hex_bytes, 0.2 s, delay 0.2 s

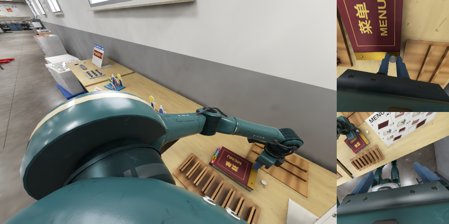R 390 144 -61, 0 100 0, 52 0 -86, 110. L 429 544 248, 1 100 0, 80 -1 60, 20. Base. Head 59 40. Camera 602, 0 64 76, 100 0 0

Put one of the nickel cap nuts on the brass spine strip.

80080080080080080000080480380F800800800FFA800800800800800
